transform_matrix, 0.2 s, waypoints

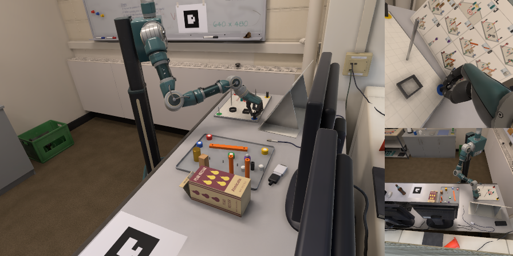R 552 -282 781, 3 -1 -100, 98 -17 3, 6, tips 16 35 125, 25 56 125, 7 56 125, -10 43 56, -22 42 51. Base. Camera 174 -1490 1420, 2 87 -49, 99 -8 -10
matrix: 0.174 0.984 0.031 0.552 0.985 -0.174 -0.013 -0.282 -0.008 0.032 -0.999 0.781; gripper: 0.006; thumb: 0.016 0.035 0.125; index: 0.025 0.056 0.125; middle: 0.007 0.056 0.125; ring: -0.010 0.043 0.056; little: -0.022 0.042 0.051
base: 0.000 0.000 0.000

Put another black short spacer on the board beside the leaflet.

matrix: 0.175 0.984 0.030 0.551 0.985 -0.175 -0.014 -0.283 -0.009 0.032 -0.999 0.782; gripper: 0.004; index: 0.025 0.056 0.126; ring: -0.011 0.043 0.056; little: -0.021 0.041 0.051
